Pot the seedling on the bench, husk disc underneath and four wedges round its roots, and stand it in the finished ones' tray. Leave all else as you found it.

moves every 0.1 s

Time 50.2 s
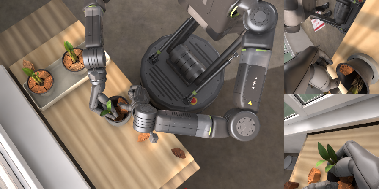C573 R471779313568551447427536442000t515539625i517549625m506544568r490542560l479540554e456756432 L484781329430567525439462431027t515482624i515424626m506457574r490460566l478461560e575743298

L519472511
R501499503499500501500 L516477509
R504499507497500502500 L509486506
R508498511494501504500
R511497514492501505500
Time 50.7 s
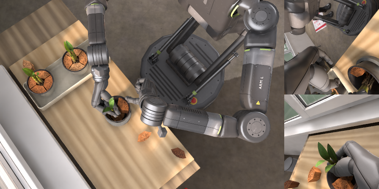C573 R474778315565550443425529440000t515539625i517550625m506544568r490542560l479540554e456758435 L490773332430567525439462431027t515482624i515424626m506457574r490460566l478461560e581739296

R512496514492500505500
R511497513492500505500
R509499511493500505500
R505502507494500505500i500494498m500500499
R502503502495500505500r499500499l500501499
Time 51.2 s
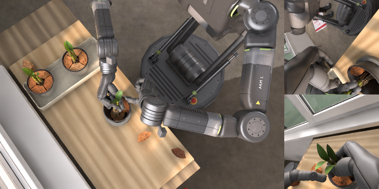C573 R477778320560549437423515438000t514539625i517550625m506544567r490542560l479540554e458765443 L490773332430567525438462431027t515482624i515424626m506457574r490460566l478461560e581739296

Rt503513496i501493498m500500498
Rm500500498r500500498l500501498
Rr500501498
Rt501508497i501493497r500500499
Rm500500501r500500501l500499501
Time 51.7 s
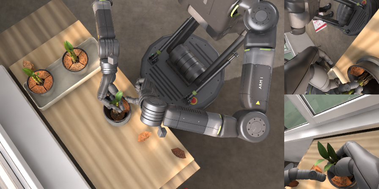C573 R477779319560549436423512438000t515541625i517551625m506544565r490542558l478541552e458766443 L490773332430567525438462431027t515482624i515424626m506457574r490460566l478461560e581739296

Rt501504499i501496499m500500501r500500501l500500501
Rt501500500i500500501m500501500r500501500l500501500
Rt500499500m500500499r500500499l500501499
Rt501498500i500501500
Rt501498500i500502500
